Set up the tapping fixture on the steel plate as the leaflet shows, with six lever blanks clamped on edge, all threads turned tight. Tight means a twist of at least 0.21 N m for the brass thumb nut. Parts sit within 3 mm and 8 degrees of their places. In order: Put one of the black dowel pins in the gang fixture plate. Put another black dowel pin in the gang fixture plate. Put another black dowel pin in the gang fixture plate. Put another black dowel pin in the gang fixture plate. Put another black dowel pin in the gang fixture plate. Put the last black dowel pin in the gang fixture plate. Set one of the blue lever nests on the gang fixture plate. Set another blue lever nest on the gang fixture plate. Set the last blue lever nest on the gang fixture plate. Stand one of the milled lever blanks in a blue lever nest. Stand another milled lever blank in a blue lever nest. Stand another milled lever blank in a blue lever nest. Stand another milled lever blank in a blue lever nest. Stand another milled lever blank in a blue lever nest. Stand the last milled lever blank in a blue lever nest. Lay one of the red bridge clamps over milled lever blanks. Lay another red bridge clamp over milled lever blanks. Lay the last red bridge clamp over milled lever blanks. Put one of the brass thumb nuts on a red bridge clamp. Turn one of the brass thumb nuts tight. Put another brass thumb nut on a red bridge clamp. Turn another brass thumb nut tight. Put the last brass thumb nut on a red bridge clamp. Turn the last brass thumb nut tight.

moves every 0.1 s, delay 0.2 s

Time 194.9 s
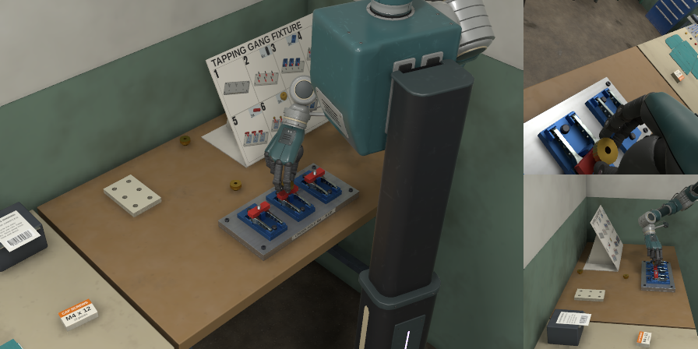C539 R518772577498600495447495415022t515529624i524567626m506567625r490542556l478541551e608708605

R500498498501553502500t502515496e532526450
R500498497501553501500m500492497
R499498497501554501500
R499498498501557501500
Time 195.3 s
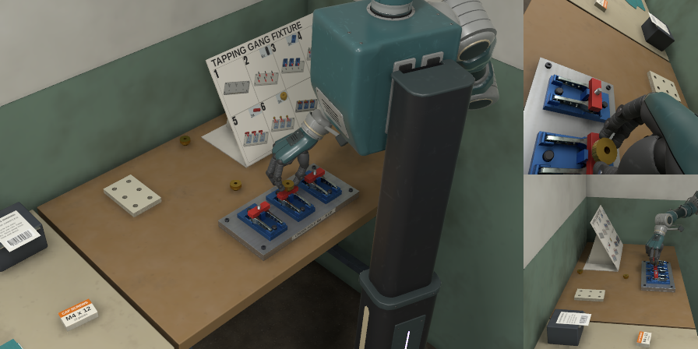C539 R518772577496600498403496476022t516529624i524566626m506566625r490543556l478542551e624715590

R499498498501559501500
R498499499501560500500t502514496i498491497m500493497
R498499499501561500500e454517417
R498499499501561500500e445509431
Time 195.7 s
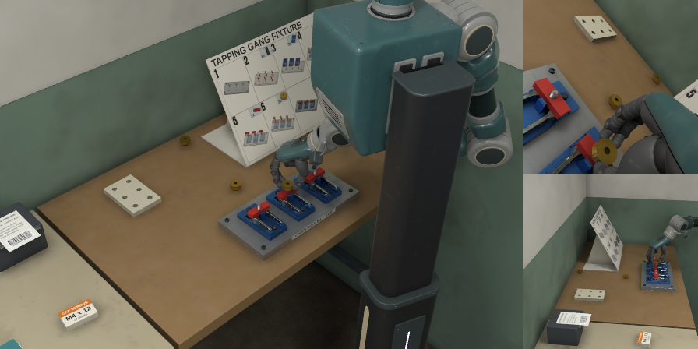C539 R518772577495600502414495551022t515528624i524566626m506566625r490543556l478542551e623730557

R498500500501560500500e438503443
R498500500500560500500t501516496e437502471
R497500500500559500500t501512496i499493498m500495498e441503507
R497500501500554500500t500504499i500498499m500498499e449503527
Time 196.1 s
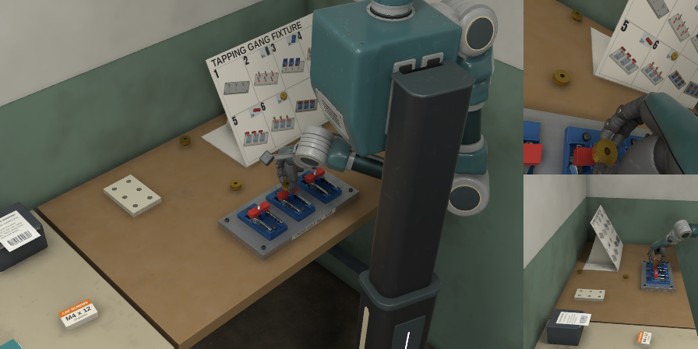C539 R517772576499600504482495598022t515528624i524565625m506565624r490543556l478542551e603735527

R498500501500543500500t501499500i500501500m500501500e461501532
R499499500500510499500t502499500i500502500
R500499500500476499500t502498500i500503500m500502500e527505526
R502500499500452500500t501498500i500503500m500502500
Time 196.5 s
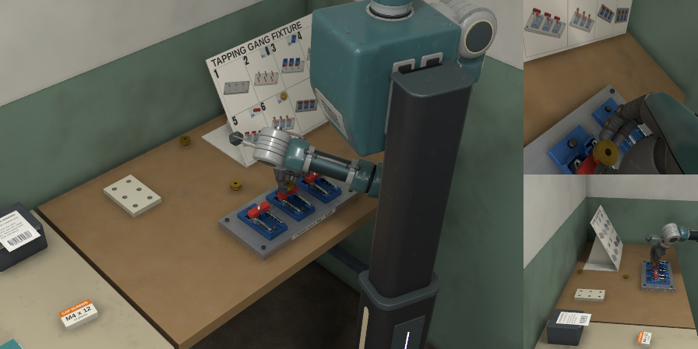C539 R517771576502600504554495584024t514527624i524566625m506566625r490543556l478542551e582735533

R502500499500444500500t500496500i500504500m500503500e561499542
R502499499500440499500m500502500
R501499499500439499500r500499502l500499502e560484558
R500500499500439500500m500501500r500499503l500499503
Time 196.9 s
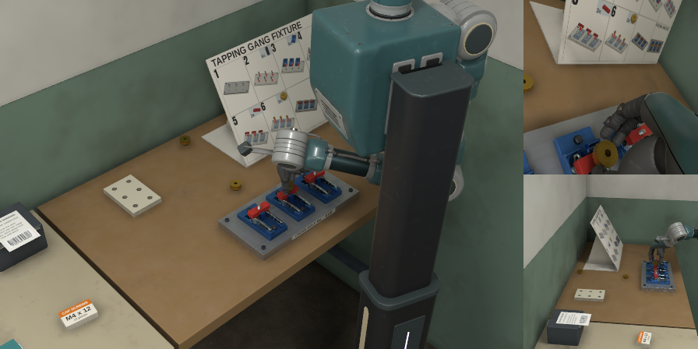C539 R517771577500600506506494600030t516524624i524569625m506569625r490543556l478542551e598737545

R500500499500439500500i499501500r500498508l500499503e546468569
R500499499499439500500r500499506l501498505
R500499499499439500500l501499503
R500498499499442500500m500501500r500500502l500500502
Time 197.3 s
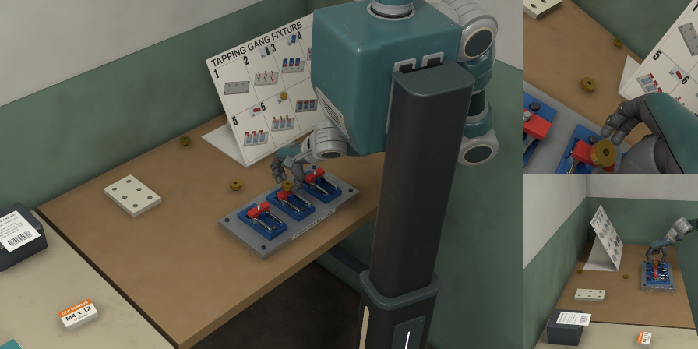C539 R518772577497600505430495571034t515522624i524571625m506571625r490541559l478541553e619728569

R499499500499446501500r500500502l500500502e492446572
R499499500499452501500r500500502
R499498501499458500500r500500502
R499498500499462500500l500500501
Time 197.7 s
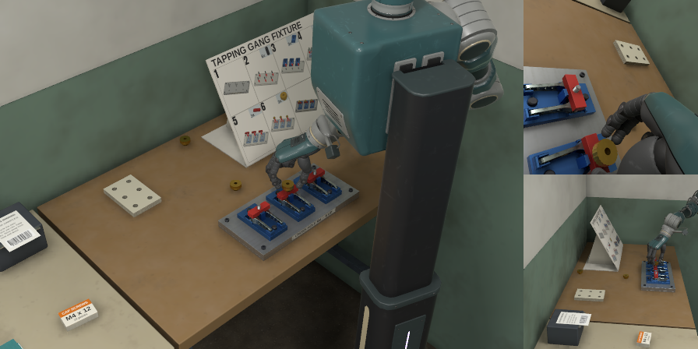C539 R518772577496600501400496498035t515522624i523572625m506572625r490540564l478540557e623710598

R498499501499464500500e462457536
R499500502500465499500
R498500501500464499500
R498500499500461500500l501499501
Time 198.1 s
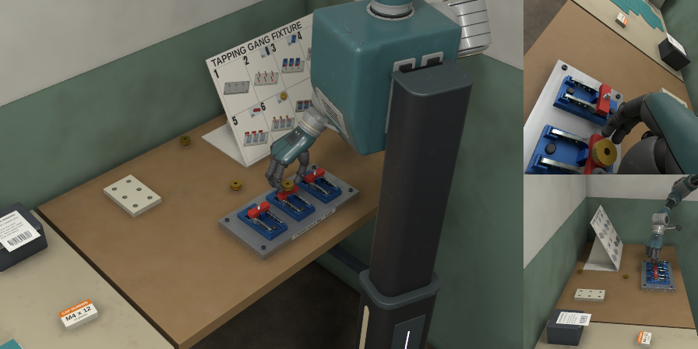C539 R518772577496600498417495445035t515522624i523572625m506572625r490540566l478540559e610691617

R498499498500453500500
R498499498500445500500
R497500498500441499500
R497500498500440499500e437498493
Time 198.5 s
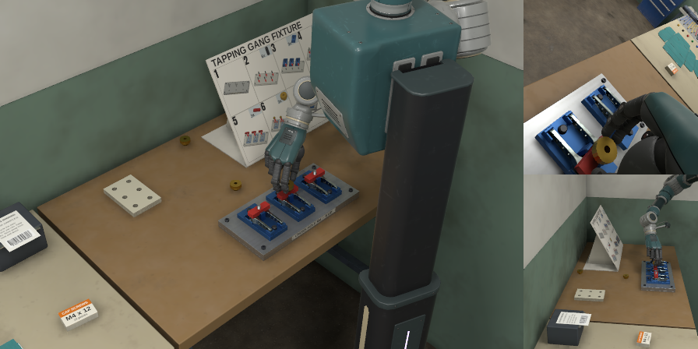C539 R518772578498600496459496409035t515522624i523572625m506572625r490540566l479539559e596687620

R497500498501439499500
R498500498501439500500e439492486
R499501497501440499500
R500501498501440499500e458503480
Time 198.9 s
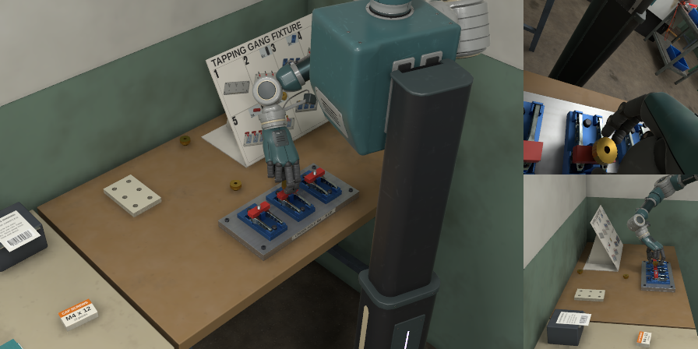C539 R517771578502600495540495408035t515522624i523572625m506572625r490540566l479539560e573687617

R500501498501439500500e475521477
R500501498501440500500t500503500i500498500m500498500e490531476
R500500498502446500500t500504500i500497500m500496500e498531479
R500500498502455500500t500504500i500497500e502524484
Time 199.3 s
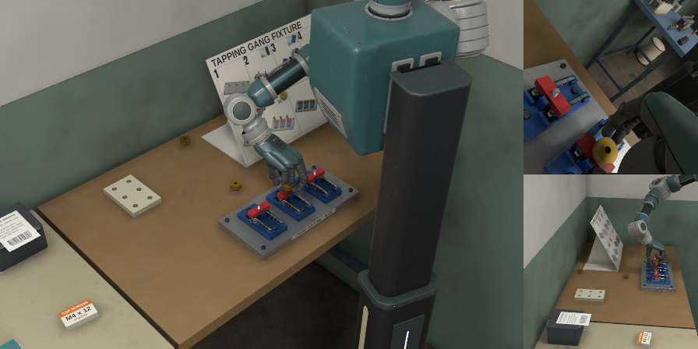C539 R517771577505600497595494469035t515522624i523572625m506572625r490540566l479539560e556689610

R499500499502473501500t500504500i500497500m500496500
Ri500497500m500496500
Rt499503500i500501500m500499500
Rt500502500i500499500m500499500
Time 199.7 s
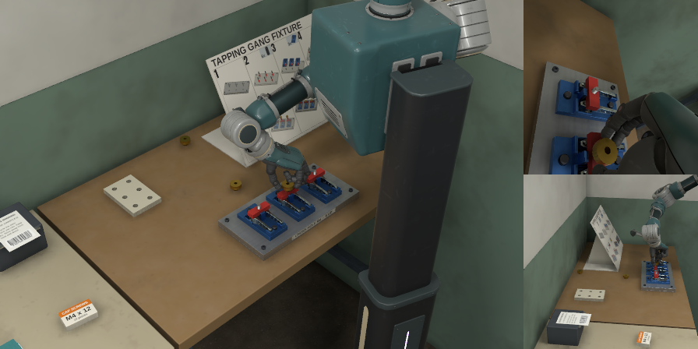C539 R517771577506600501595494529027t516526624i523569625m506568625r490540566l479539560e556698604

R499501499500504500500t501510497i500495499m500495498r500500498l500501498e504508497
R499501499500519500500t502517495i499491498m500490497r500500497l501500497e513519492
R500501500500537500500t502518494i499490497m499489496e515514497
R500500501500550501500i498489498m499488496r500500497l501500497e510494510
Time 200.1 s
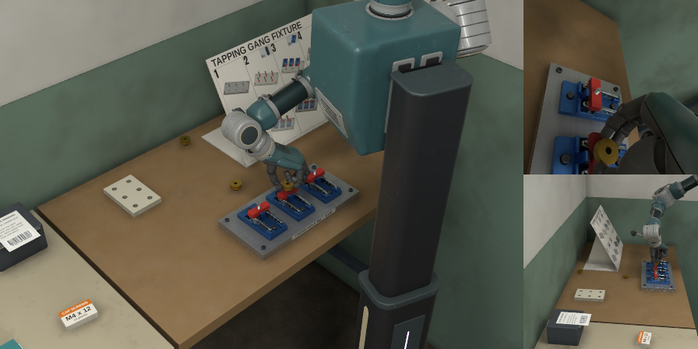C539 R517771577505600501596494529024t515529624i524569625m506568625r490540566l479539559e556699604

R500500501500557501500t501518494r500500497e515489517
R500500501500560500500r500500497l500500498
R500500501500561500500t501517495i499490497r500500497l500500498
R501500501500560501500e549512507
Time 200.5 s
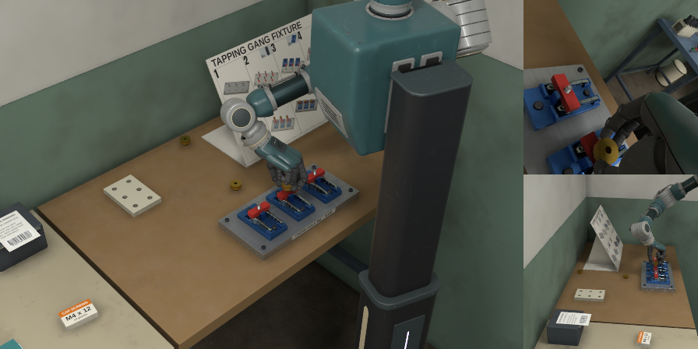C539 R517771577505600499594495467022t516530623i524568625m505567625r490540562l479539555e562700606

R501499500500560501500r500501497l500501498e556515502
R501499500500560501500
R501499500500560501500
R501499500500560501500t501515495i498491498m500491497r499501498l500501499
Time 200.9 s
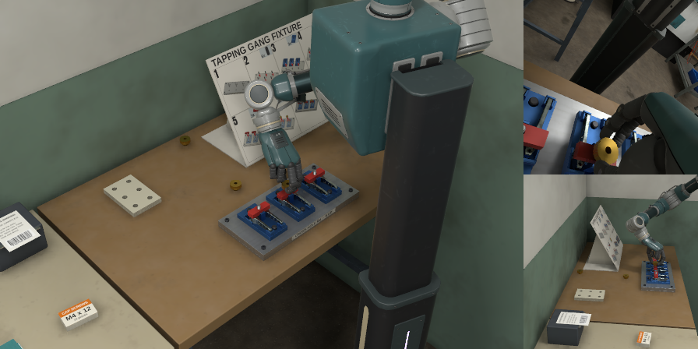C539 R517771578503600496538495408022t516530624i524567625m506567625r491540559l479540553e580705608

R501499500500560501500t501517494i498490497m500489496
R501499500500560501500l500501499
R501499499500559501500r500502499
R500499498501557501500
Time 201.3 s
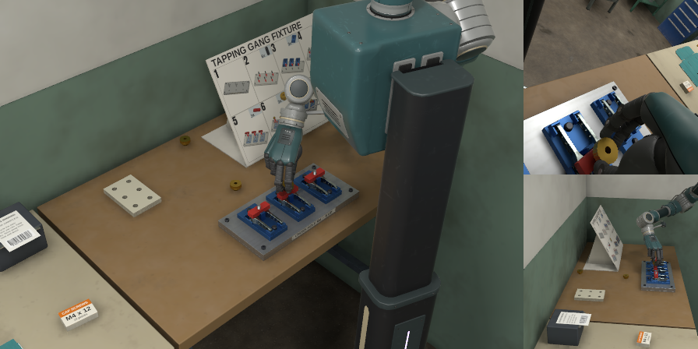C539 R518772577499600495456495410022t516530624i524568625m506567625r490542557l478541552e606711603

R500498498501555502500e535521451
R499498498501554502500
R499499498500555501500t499512497i499492498m500493497
R498499498500556501500m500492497
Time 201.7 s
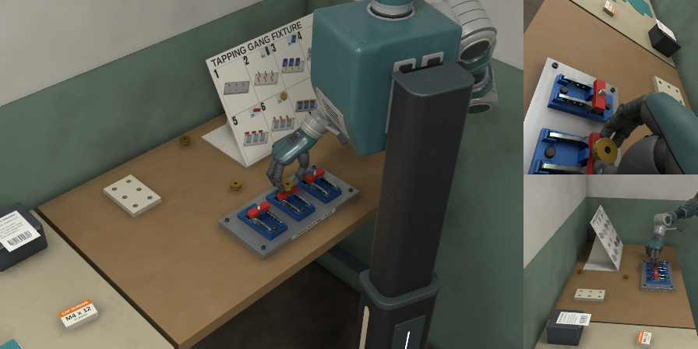C539 R518772577496600498405496470022t516530624i524568625m506566625r490543556l478542551e623717589

R498499498501558500500t500515496i498491498
R499499499501560500500t501519494m500491497
R499500499501561500500e455515412
R499500499501560499500e450508439
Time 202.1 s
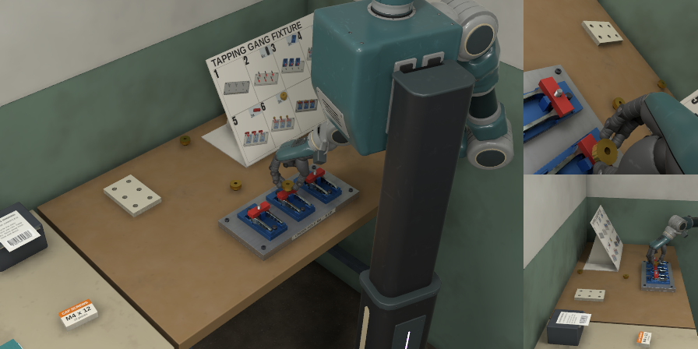C539 R518772577495600501411495546022t515529624i524567625m506566625r490543556l478542551e624730555

R498500500501560499500t500517494e442503453
R498501501501560500500e438501469
R498501501500560500500t500515496i499492498m500493497e441503499
R498500501500556500500t500507498i500497499m500497499e448504525
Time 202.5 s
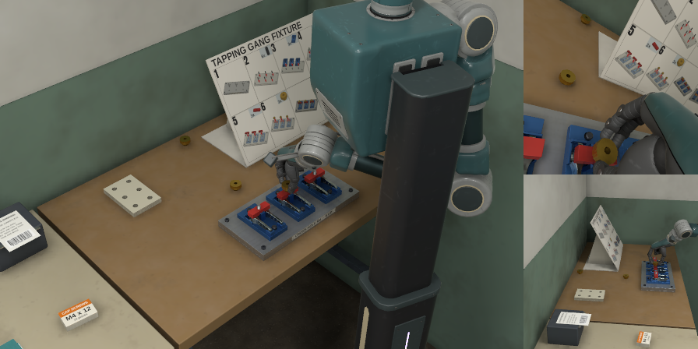C539 R517772576499600504476496597022t516529624i523567625m506566625r490543556l478542551e604734526

R498500502500549500500t501500500i500501500m500501500e456502532
R499500501500521499500t501499500i500502500e483503530
R500500500500486499500t501499500i500503500m500502500
R502500500500458499500t501499500i500503500m500502500
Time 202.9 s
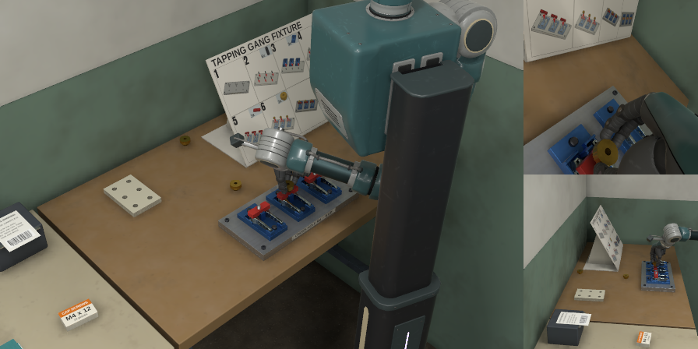C539 R517772576502600505551495586024t514527624i524567625m506566625r490543556l478542551e583735530

R502500500500445500500t501497500i500504500m500504500e560502537
R502499499500440500500i500502500
R502499499500439500500t500498500m500502500e563487556
R501499499500439500500r500499502l500499501
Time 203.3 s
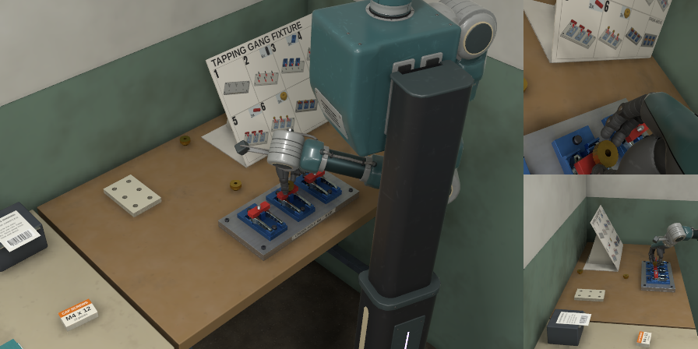C539 R517772577501600506513494599030t516525624i524571625m506569625r490543556l478542551e596737542

R500500499500438500500t499499500r500497503e549470569
R500499499499438500500t499499500r500496505l500498505
R500499500499439500500r500499506
R500499500499442500500r500500505e512451575
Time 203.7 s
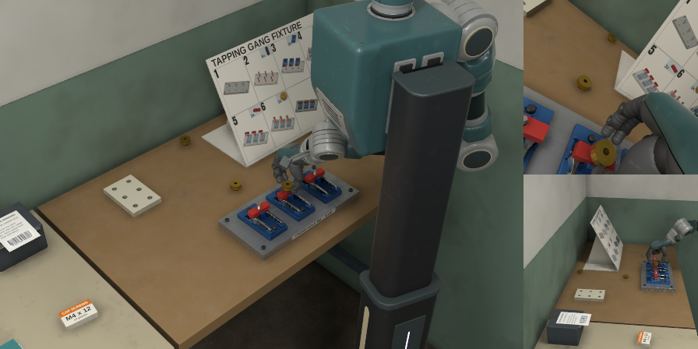C539 R518772577497600505434495575033t516523624i524572625m506571625r490542558l478541552e618729566

R499499499499444500500l501500502
R499498500499449500500t500499500r500500502l501500502
R499498501499456501500r500500502
R499498500499461501500r500500502l500500502
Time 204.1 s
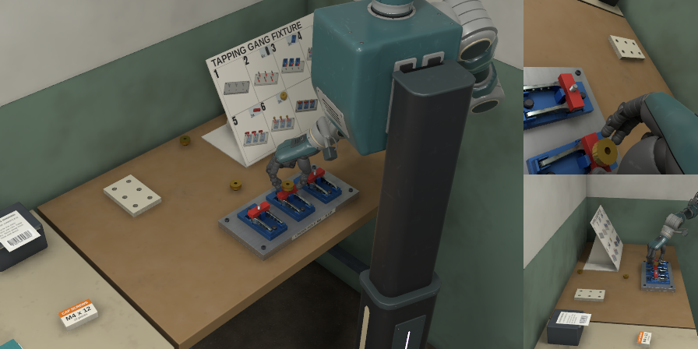C539 R518772577496600501400496503034t515522624i524572625m506571625r490540564l478539556e623711595

R499499500499462500500
R499499501500463500500e462466529
R498499502500463500500
R498499499500461500500
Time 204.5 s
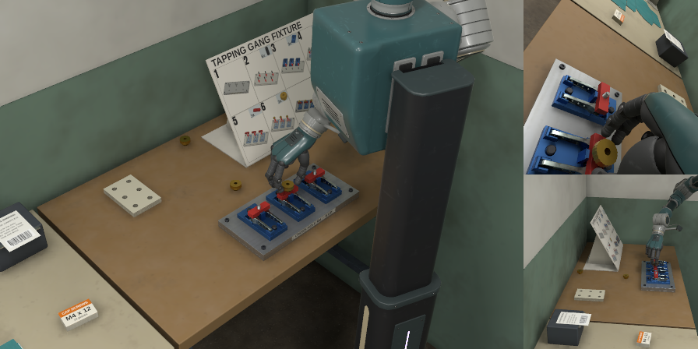C539 R518772577496600498415496447035t515522624i524572625m506571625r490540566l479539559e611693615

R498499499500454500500
R498500498500445499500
R497500498500441499500
R496500498500440499500e437497494
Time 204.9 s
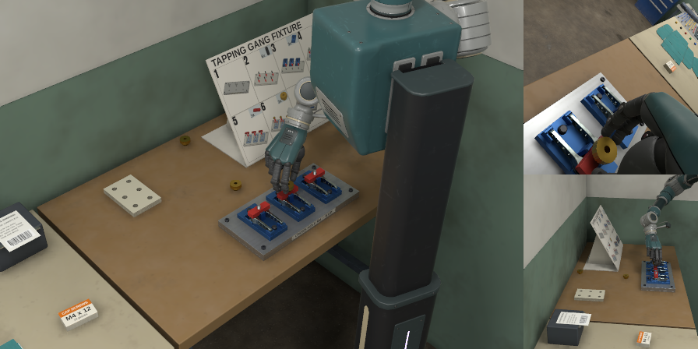C539 R518772578498600496457496410035t515522624i524572625m506571625r490540566l478539559e597689619

R498500498501440500500e437492492
R498500498501439500500
R499501498501439499500
R499501498501439499500e455503479
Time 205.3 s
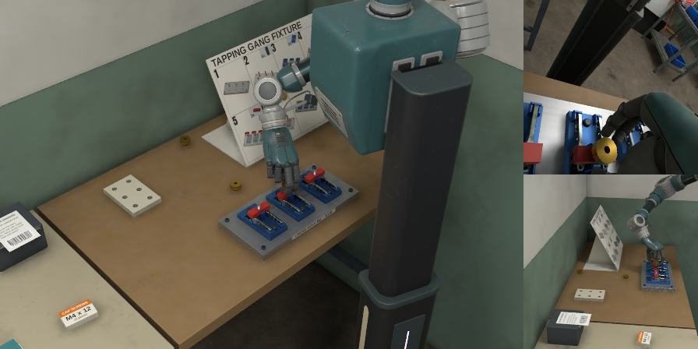C539 R517772578501600495537495407035t515522624i524572625m506571625r490540566l478539559e574688617

R500501498502439500500e473517477
R500501497502440500500t500502500i500498500m500497500e489530476
R500500498502446500500t500504500i500496500m500495500e498531479
R500500498502454500500t500504500i500496500m500495500e502525484
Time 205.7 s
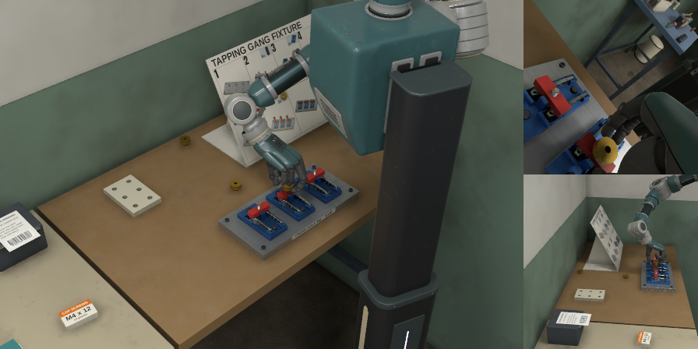C539 R517772577505600497594495467035t515522624i524572625m506571625r490540566l478539559e557690610

R500500499501472500500t500504500i500496500m500495500
R499501499501488500500t500503500i500495500m501500500
Rt500503500i500501500e501502498
Rt500499500i500499500m500498499
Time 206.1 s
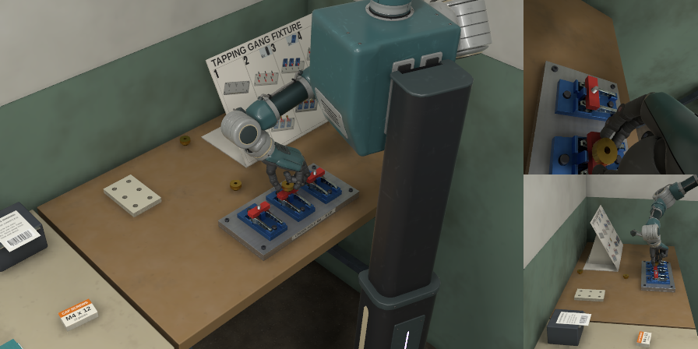C539 R517771577506600501596494528027t515526624i524568625m506567626r490540566l478539559e557699604

Rt500507498i499495498m500493498r500500499
R499500499501503501500t501515496i499490498m500489497r500500497l501500497
R499500500501518501500t502520494i498489497m500488496e508510497
R498500501500535501500t502518494r500500497
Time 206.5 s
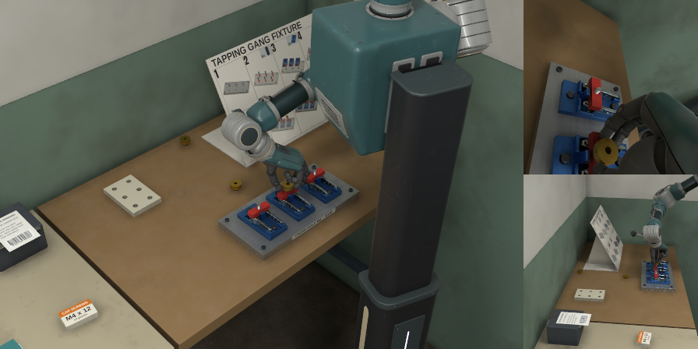C539 R517772577506600501595494531025t515528624i524568625m506567626r490540566l478539559e557700603

R499500501500550500500m499488495r500500497l501500498e512500507
R499500501500557500500t503517495i499490497l500500498e514491515
R499499501500560501500r500500497l500500498
R499499501500561501500r500500497l500500498e540509509
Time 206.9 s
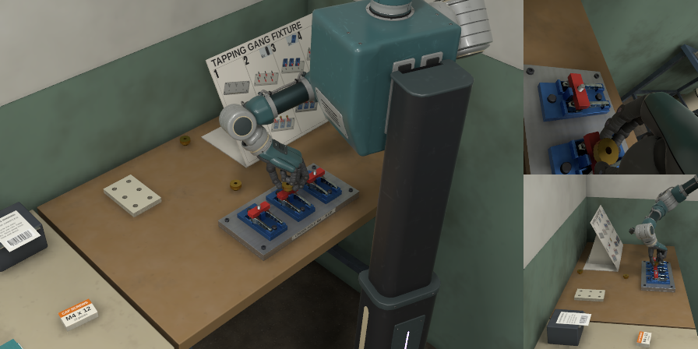C539 R517772577506600500599494490022t515530623i524566625m506566625r490540562l479539556e561703603

R500499501500561501500
R500499501500561501500t502516495r500501498l500501498
R501499501500561501500
R501499501500562501500t502515495m500489496r500501498
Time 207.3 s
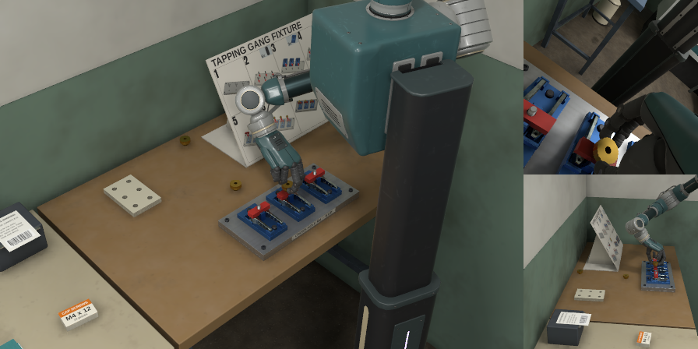C539 R517772577504600496559495420021t515530624i524567625m506566625r490540559l479539553e574704607

R501499501500562501500i498491497l500501499
R501499500500561501500r499501499
R501498500500561501500l500501499
R501498500500561501500i498490498r499502499e555512469
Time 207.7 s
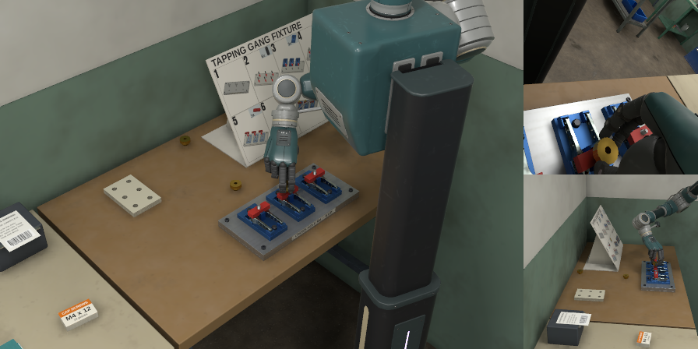C539 R517772577500600495479495402021t515530624i524567625m506566625r490541557l478541552e599710605

R500498499500559502500
R500498498500556502500t501516495i498489497m500488495
R500498498500555502500t501515496i498490497m500490496e526527438
R499498498501554501500t500511497i499493498m500492497
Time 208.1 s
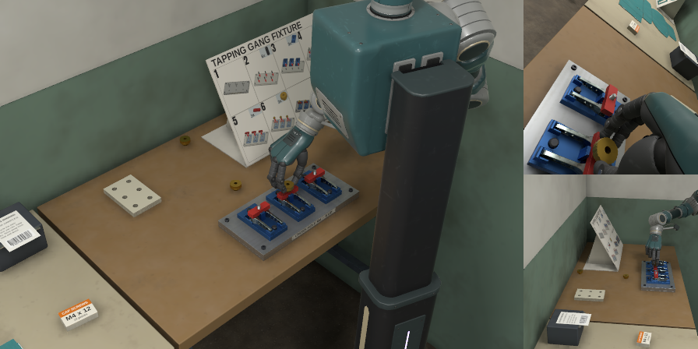C539 R518772577497600497413496450022t516530624i524567625m506566625r490543556l478542551e620715593

R499498498501556501500t501513496i499492498m500491497
R499498498501558501500t501515496
R499499499501560501500t501516495
R499499499501561500500e457514416
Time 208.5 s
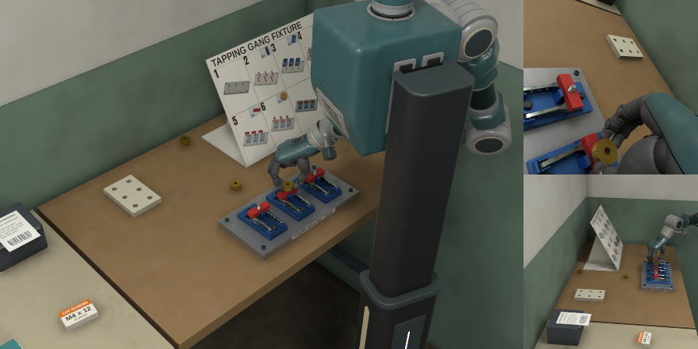C539 R518772577495600501403495524022t515528624i524566625m506565625r490543556l478542551e626727564

R498499499501561499500t501515496e449507439
R498500500501560500500e441502449
R498500500500560500500t501511497i498494498m499493497e438501468
R497500500500560500500e441503502
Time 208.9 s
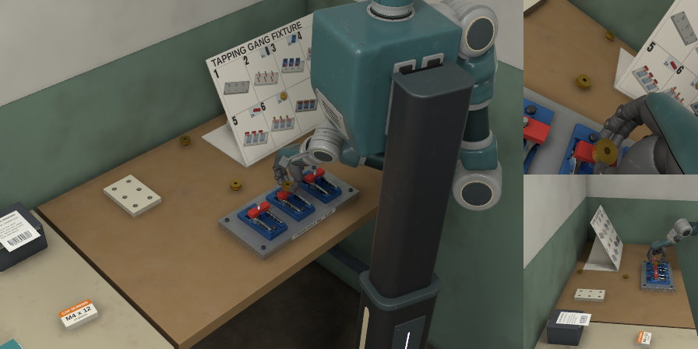C539 R517772576498600504454495589022t515529624i524566625m507565626r490543556l478542551e610734531

R497500501500557500500t501506499i499497500m500497499e448504527
R498500501500551500500t500499500i501500500m501500500e455502532
R499500501500524500500i501501500m501501500e480503530
R499500500500489499500t501499500i500502500m500502500
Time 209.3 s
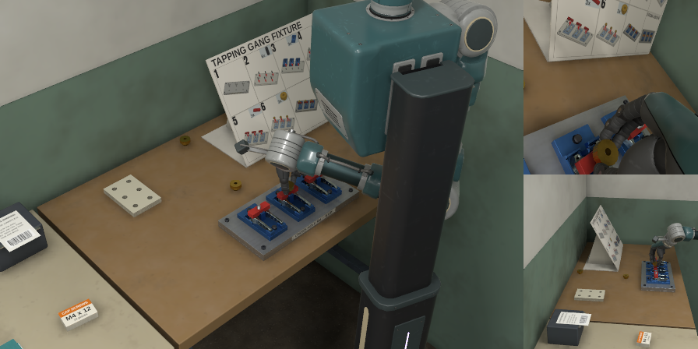C539 R517772576501600505535495594023t514528624i523566625m506565625r490543556l478542551e588735527

R501500499500460499500t501499500i500503500m500502500
R501499499500446500500t501497500i500504500m500503500e559502537
R502499499500440500500t500495500i500504500m500505500r500499502l500499501
R502500499500439499500t500496500r500498506l501498505e563488556
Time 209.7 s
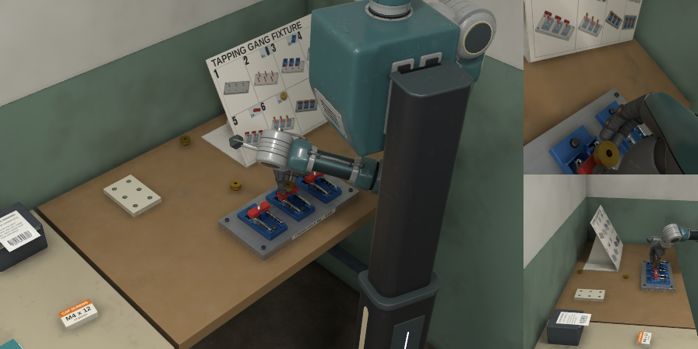C539 R517772577502600505534494594027t515525624i524567625m507568626r490543556l478542551e589736538

R501500499500439499500t500499500r500499504l500499504
R500499499499439500500r500499503l500499503
R500499499499438500500m500499499r501498504l501498503e540464572
R500499499499439500500
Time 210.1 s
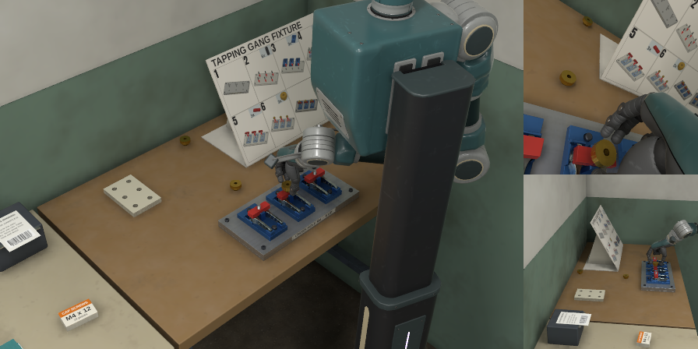C539 R518772577498600506454494588036t515521624i524571625m507572626r490541560l478540555e613733558

R500499500499441500500r500499503l501499503
R499499499499444500500r500500502e498447574
R499498500499449501500r500501501
R499498501499455501500r500501501l500501501
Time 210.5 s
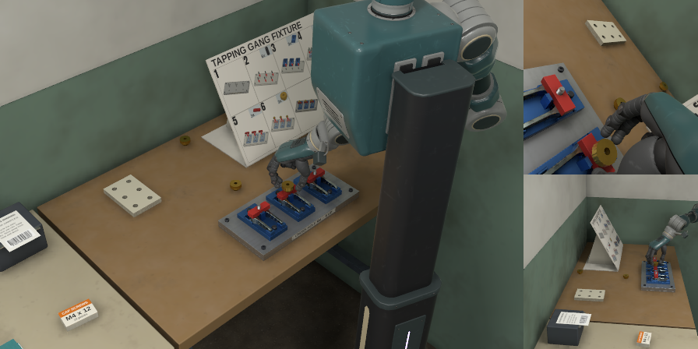C539 R518772577496600502403496524034t515522624i524571625m507571625r490539564l479538558e624717587

R499499501499460500500
R499499500499462500500e462456541
R499499501500463500500
R499499501500463500500
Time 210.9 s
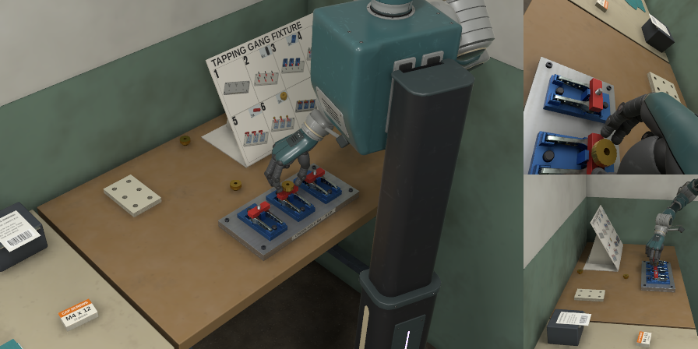C539 R518772577496600499409496460034t515522624i524571625m507571625r490540566l479539559e615697611

R498499500500462500500
R498500499500455499500
R497500498500446499500
R497499498500441499500
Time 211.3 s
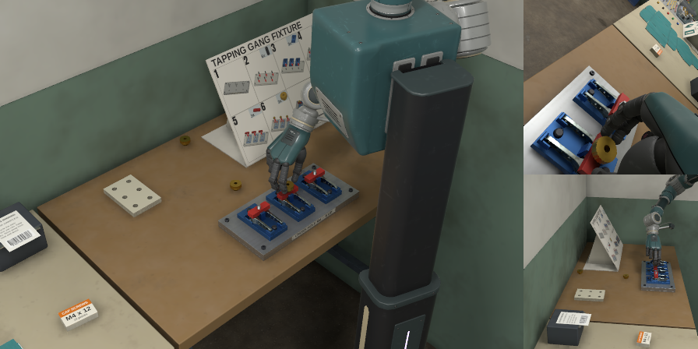C539 R518772578497600497441496419034t515522624i524571625m507571625r490540566l479539559e601688620

R497500498500439499500e438498494
R497500498500439500500
R498500498501440500500e439493487
R499500497501440499500
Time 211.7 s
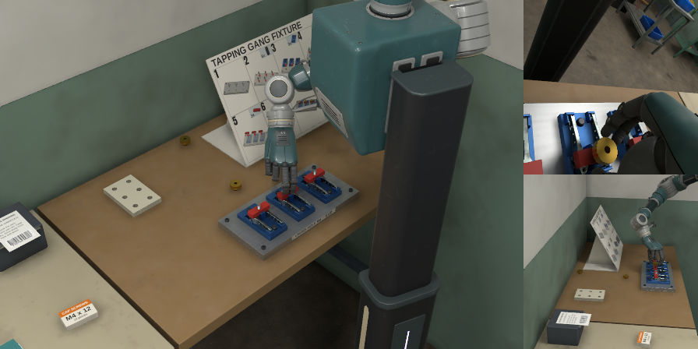C539 R517772578501600495515495401034t515522624i524571625m507571625r490540566l479539559e580689618

R499500498502439499500e454499480
R499501498501439499500e472516477
R500501498501440500500t500502500i500498500m500499500e488530476
R500501498501445500500t500505500i500495500m500496500e498532479
